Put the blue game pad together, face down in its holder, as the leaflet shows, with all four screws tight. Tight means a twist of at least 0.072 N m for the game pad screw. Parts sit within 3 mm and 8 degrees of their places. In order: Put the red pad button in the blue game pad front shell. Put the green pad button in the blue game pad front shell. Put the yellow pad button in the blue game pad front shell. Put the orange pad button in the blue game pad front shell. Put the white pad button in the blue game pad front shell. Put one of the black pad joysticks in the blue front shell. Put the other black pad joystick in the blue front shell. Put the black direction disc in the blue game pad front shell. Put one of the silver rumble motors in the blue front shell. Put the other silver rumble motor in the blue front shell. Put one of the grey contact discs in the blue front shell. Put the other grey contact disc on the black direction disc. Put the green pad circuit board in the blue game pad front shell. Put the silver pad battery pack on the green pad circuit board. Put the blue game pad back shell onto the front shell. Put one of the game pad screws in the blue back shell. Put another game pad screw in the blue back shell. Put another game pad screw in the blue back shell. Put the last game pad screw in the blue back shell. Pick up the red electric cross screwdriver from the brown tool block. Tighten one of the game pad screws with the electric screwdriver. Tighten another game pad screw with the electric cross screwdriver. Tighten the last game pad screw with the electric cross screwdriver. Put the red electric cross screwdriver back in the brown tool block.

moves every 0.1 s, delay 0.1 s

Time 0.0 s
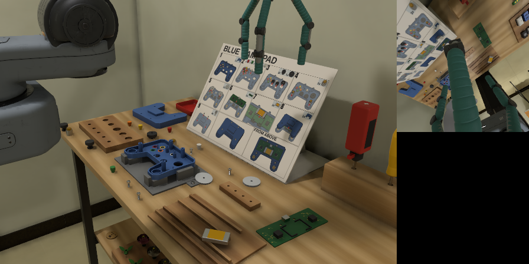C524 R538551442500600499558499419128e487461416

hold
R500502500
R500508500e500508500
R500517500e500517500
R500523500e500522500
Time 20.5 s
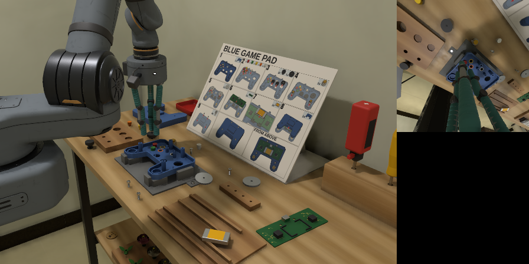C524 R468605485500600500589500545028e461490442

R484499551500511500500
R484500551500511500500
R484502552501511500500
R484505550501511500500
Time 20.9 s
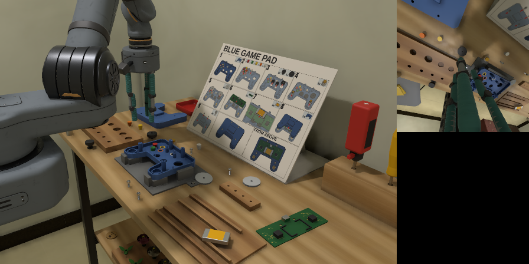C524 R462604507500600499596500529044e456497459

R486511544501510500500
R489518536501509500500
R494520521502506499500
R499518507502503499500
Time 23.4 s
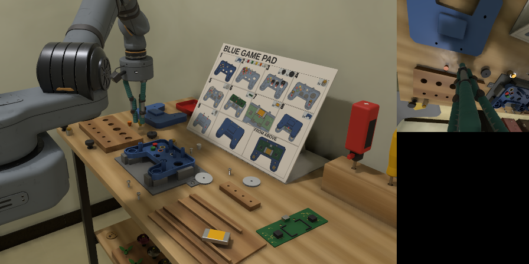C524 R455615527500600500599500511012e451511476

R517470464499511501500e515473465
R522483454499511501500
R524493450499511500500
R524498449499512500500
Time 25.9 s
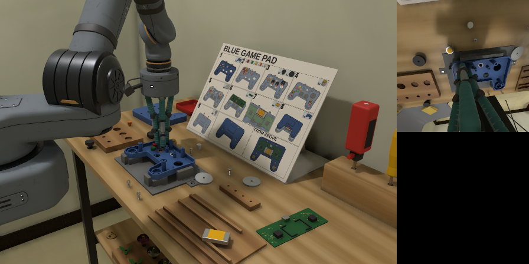C524 R477614482501600499595499469012e467494445

R500501500500500501500
hold
hold
hold
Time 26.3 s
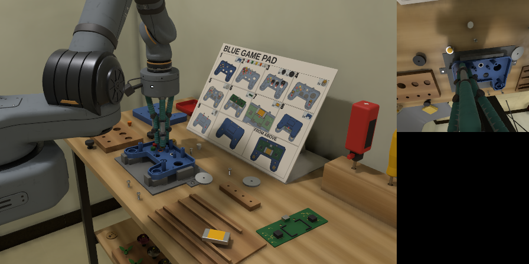C524 R477614482500600500595500469012e467494445

hold
hold
R500501500500500500510
R500501500500500500505
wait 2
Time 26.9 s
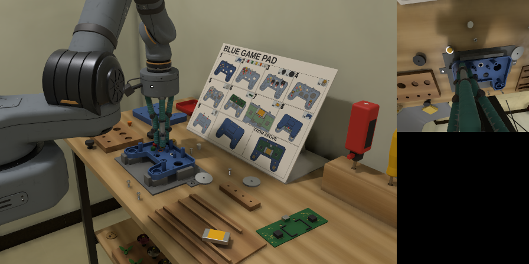C524 R477614482500600500595500469017e467494445

hold
hold
R500490500
R499479503500501500527
R491477516
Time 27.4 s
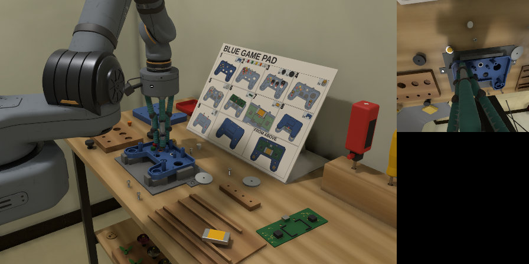C524 R477612482500600500595500469017e467494444

R481483531499502500500
R474491542499503500500
R473497545500504500500
R472499544500503500500
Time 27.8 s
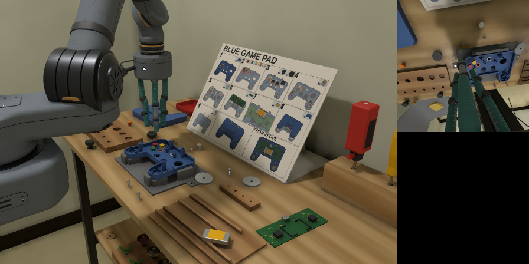C524 R470605493500600499594500467041e462493449

R473500544500503500500
R473500545501503500500
R473501545501503500500
R473502544501503500500
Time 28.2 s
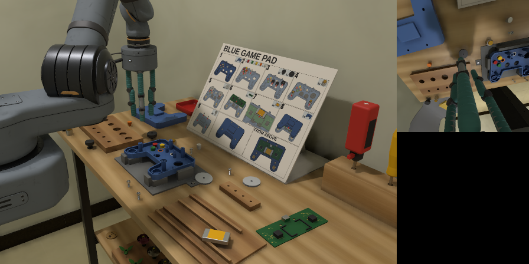C524 R457605515500600499592500461044e452501466

R473505543501503500500
R477512538501503499500
R482518530
R491519517501501500500
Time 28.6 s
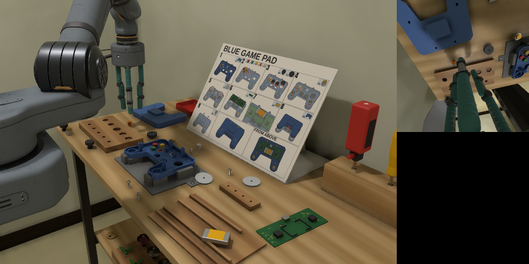C524 R448607530500600498591500457044e446509477

R498517507502501500500
R502510501
R501504499
hold
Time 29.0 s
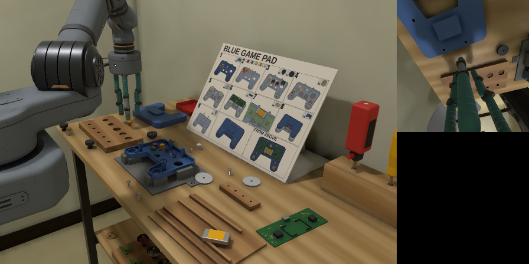C524 R445614535500600500590500456044e444515481

hold
hold
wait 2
R500503500500500500480
R500507500
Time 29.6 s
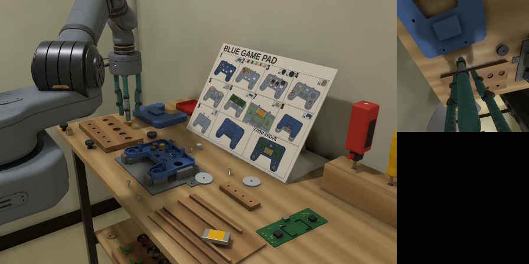C524 R445614535500600500590500456044e444515481

R499509500
R499509500
R500509500
R501508500
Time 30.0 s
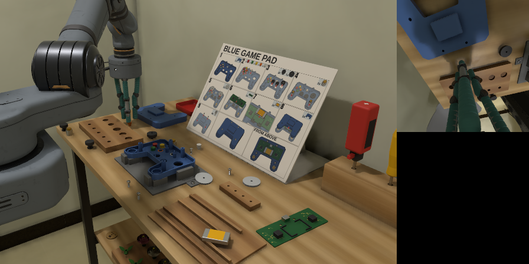C524 R445617535500600500590500456024e444516482

R500505500
R500503501500501500485
R500501500500500500500
R500500500500499500500
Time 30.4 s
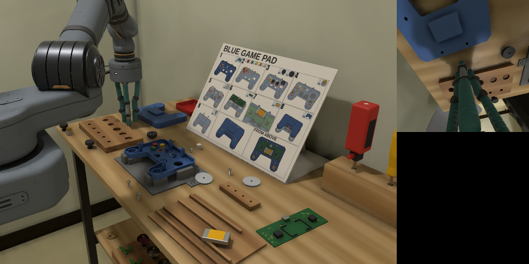C524 R445620535500600500590500456024e444518482

hold
hold
hold
R500500500500500500496
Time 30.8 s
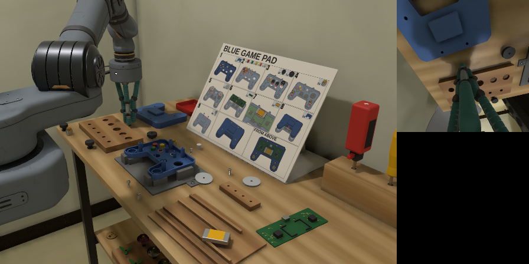C524 R445620535500600500590500456013e444518482

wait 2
R500488500
R500476500500501500500
R501472497500508500500
R503475493499515500500
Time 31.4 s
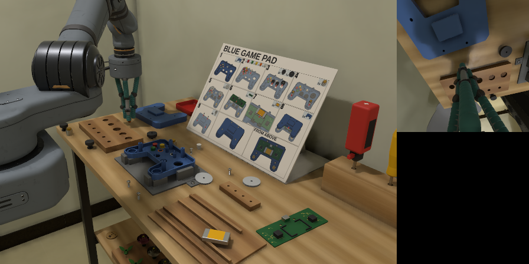C524 R445615535500600500590500456013e444515481

R506479488499518500500
R509482484499518500500
R511487480500519500500
R512491478500519500500
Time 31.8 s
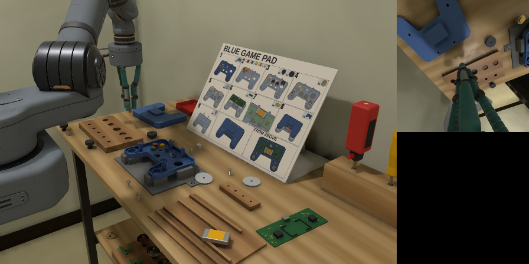C524 R447606530500600500577500436013e445507476

R512494477499519500500e511489481
R512495477499519500500
R513498476499519500500
R513499476499518501500
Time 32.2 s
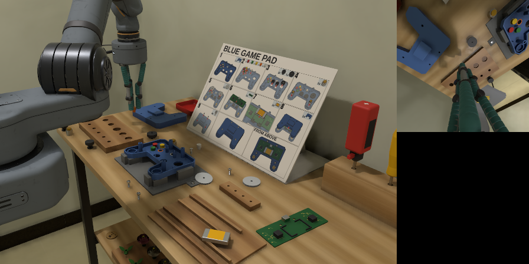C524 R453602521501600500555500417013e450501468

R513500477499518501500
R513500477499519500500
R512500476500519500500
R512500476500518500500
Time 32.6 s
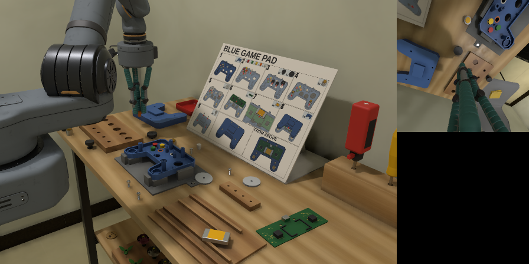C524 R458602511500600500530500405013e454497460

R513500476499518500500
R513500477499519500500
R512500477499519500500
R513500476500519500500
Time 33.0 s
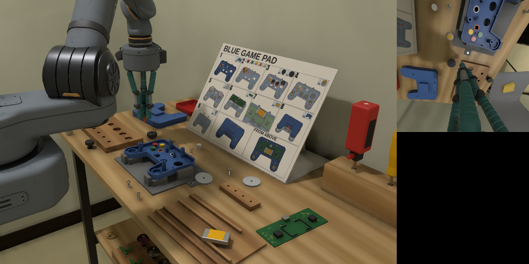C524 R463602501500600500502500400013e458493453

R513500476500519500500
R513500476499518500500
R512501477499518500500
R512502477499519500500
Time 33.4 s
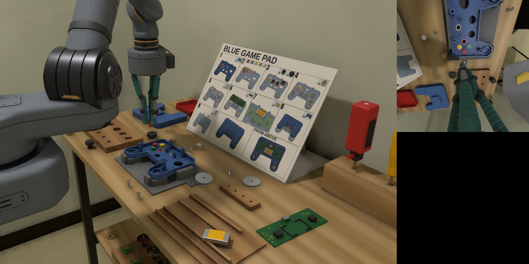C524 R469602490500600500474500403013e461489445

R513503476499519500500
R513505477499518500500
R510509482500517499500
R507513487500515499500
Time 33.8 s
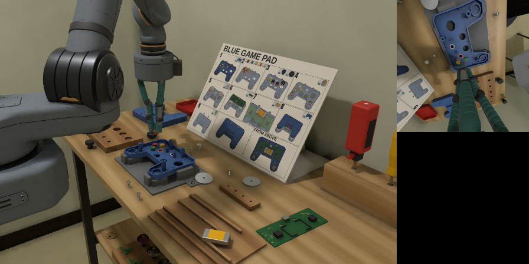C524 R474603480500600499449499414013e464487439

R503516493500510500500
R501516498500504500500
R500510500
R500503501
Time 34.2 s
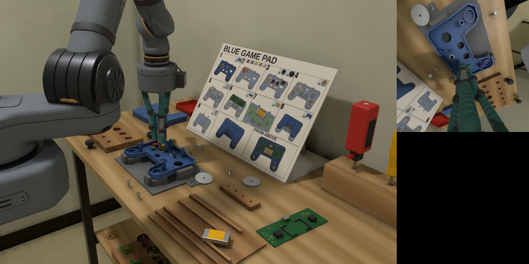C524 R476610477500600499436499423013e466490441

hold
hold
hold
hold
hold
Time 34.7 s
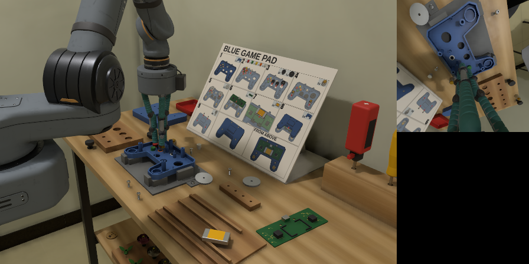C524 R476610477500600500436500423013e466490441

R500504500
R499508500
R499508500501501500500
R500505500
R500504499
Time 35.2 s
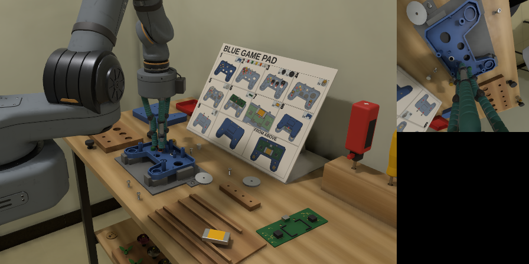C524 R476613477500600500436500423013e466491442

R500504500
hold
hold
hold
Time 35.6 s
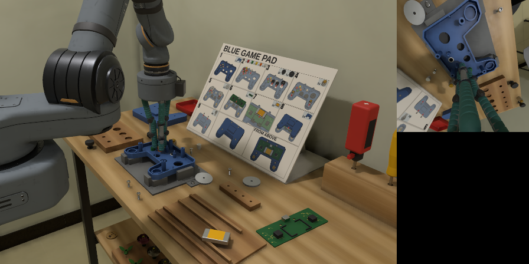C524 R476614477500600500436500423013e467492443

R500500500500500500510
R500500500500500500504
hold
hold
hold
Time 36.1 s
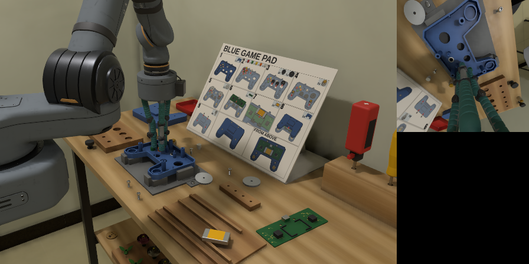C524 R476614477500600500436500423017e467492443

hold
R500488500
R501477500500498500500
R504477501500492500500
R507486504500485500527
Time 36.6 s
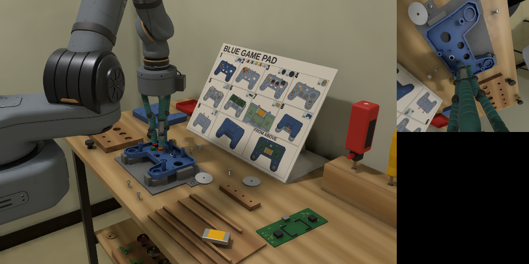C524 R476609477500600501436501423017e466489440

R511493507499481500500
R514495507499481500500
R514497507500481500500
R514498507500481500500
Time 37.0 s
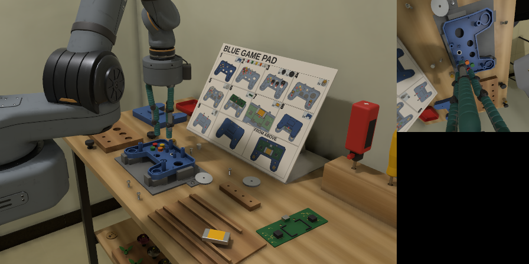C524 R481605479500600500461500408035e468489439

R514499508500481500500
R514499509500481500500
R514500508500481500500
R515500508501481500500
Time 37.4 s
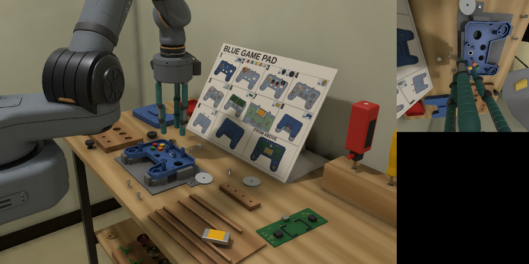C524 R486604482500600500485499401044e471491441

R515500507501481500500
R515500507500481499500
R514501508500481499500
R513502509500481500500
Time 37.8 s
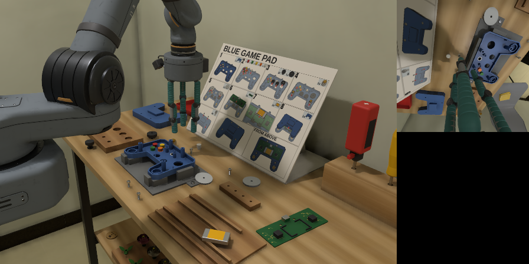C524 R493604486500600500517500401044e475494444

R514503507500481500500
R514504507501481500500
R513506507501481500500
R512508506501481499500
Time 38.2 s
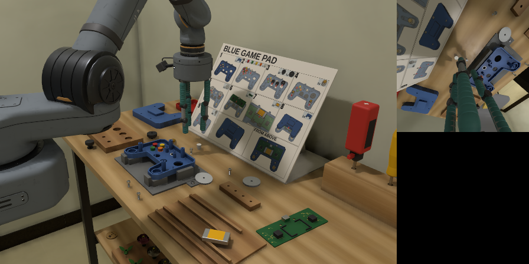C524 R498606489499600500541500409044e477497445

R508511505500482499500
R505512503500485500500
R502513501500490500500
R501513500501494499500
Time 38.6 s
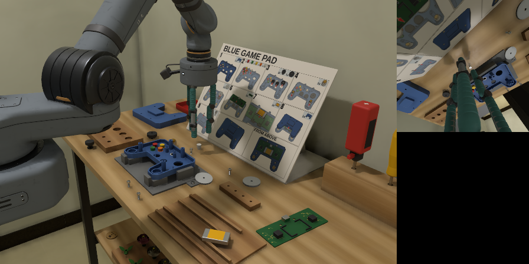C524 R502610491500600500563500422044e480501448

R499508500
R500502500500500500500
hold
hold
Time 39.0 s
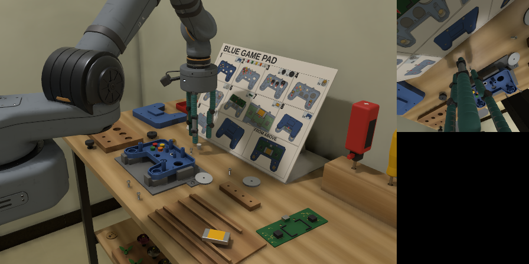C524 R502613491500600500567500426044e481502449

hold
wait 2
R500507501500500500480
R500513502
R500515502
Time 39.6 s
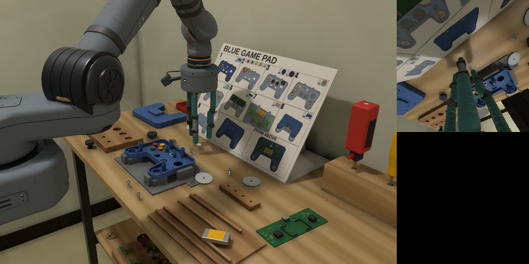C524 R502615491500600500567500426042e481504450

R500513501
R500508500
R500504500501501500485
R500501500500500500500
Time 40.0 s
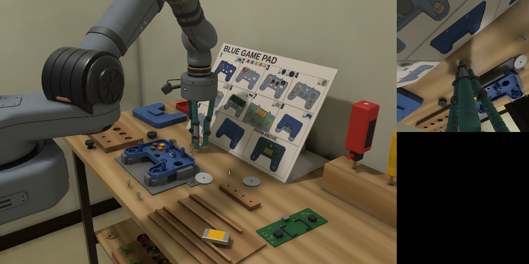C524 R502620491500600500567500426024e482506452

R500500500500499500500
hold
hold
R500488499500500500496
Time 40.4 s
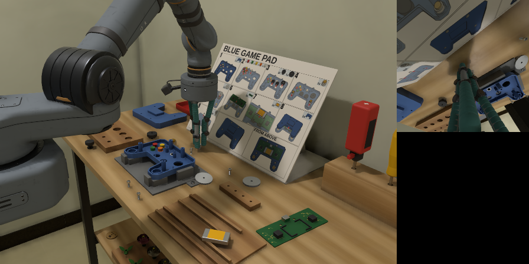C524 R502620491500600500567500426012e482506452

R500477499500499500500
R500475499500492500500
R499481499500485500500
R497484498499481500500
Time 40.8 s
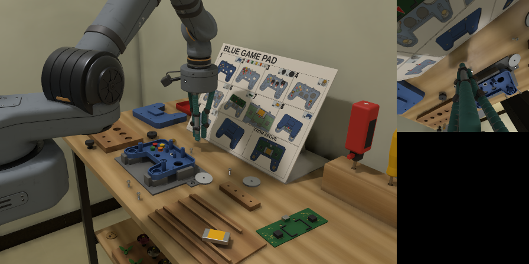C524 R502613491500600501571500429012e481502449

R495485495499481500500
R494486493500481500500
R493488491500481500500
R491491489500481500500
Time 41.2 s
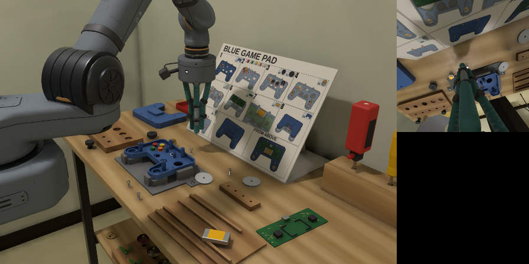C524 R501606489500600500588500452012e478498445

R489493488499481500500
R489495488499481501500
R489497488499481501500
R489499487500481500500e495495488
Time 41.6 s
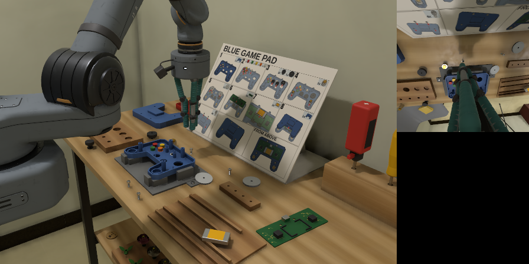C524 R496603484500600500598500479012e476493441

R489500487500481500500e495495487
R489500487500481501500e496495489
R489501488500480501500e496495491
R489502487499481500500e495496491
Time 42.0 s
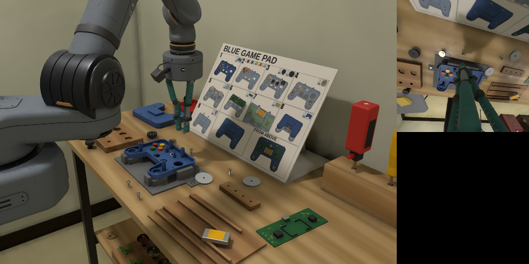C524 R492602479500600501600500507012e473491436

R489502487499481500500
R489504487499481501500
R490506489500481501500
R493509492500482500500
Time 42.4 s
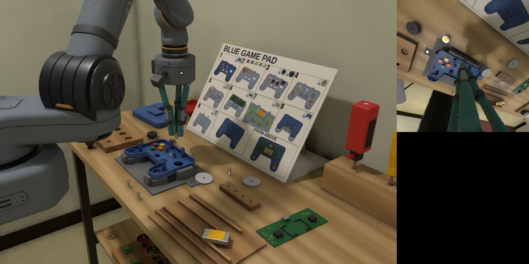C524 R487603474500600500593500536012e471489432

R495511495500485500500
R498514498500490500500
R500516499
R500510500500499500500
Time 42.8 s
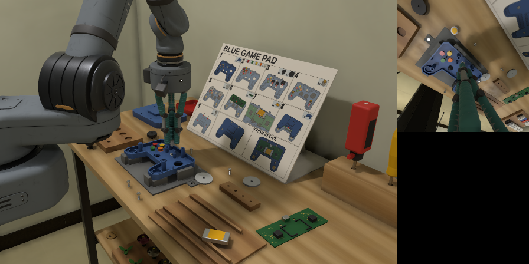C524 R484608471500600500583500555012e471490433

R500503500
hold
hold
hold
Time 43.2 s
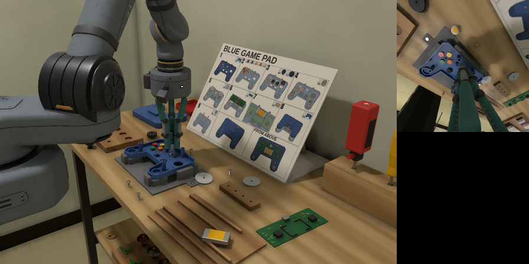C524 R485611471500600500583500556012e472492434

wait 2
R500504501
R500508501500500499500
R500509501
R500507500
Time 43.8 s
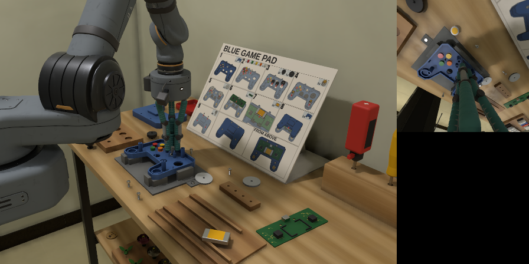C524 R485613471500600500583500556012e472493435

R501507500
R500506500
R500504500
hold
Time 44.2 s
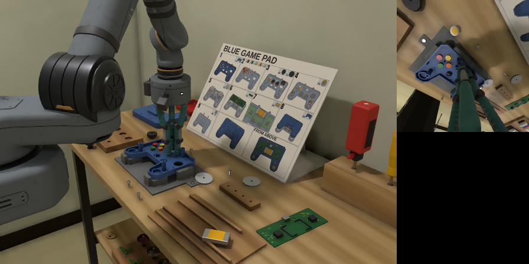C524 R485615471501600500583500556012e472494437

hold
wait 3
R500501500500500500510
R500501500500500500505
hold
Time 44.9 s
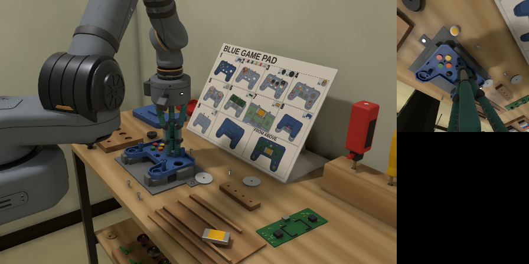C524 R485615471501600500583499556015e472494437

hold
hold
hold
R500485499
R497471500500500500540
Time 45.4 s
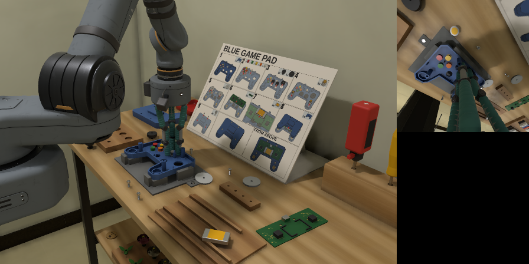C524 R485614471501600500583500556017e472493436

R480471506
R462482512
R451491517
R449496518
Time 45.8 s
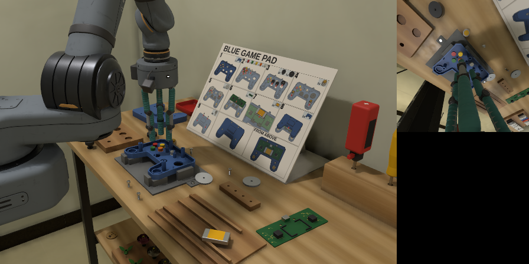C524 R474605475501600500583499556038e466488433

R449499517
R449500517
R449500517
R449500517
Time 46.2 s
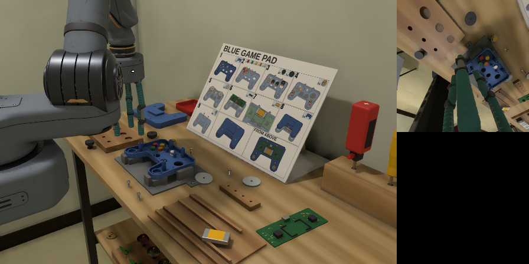C524 R452604482501600500583499556057e454488440

R448501517
R449503516
R454507515
R462512513
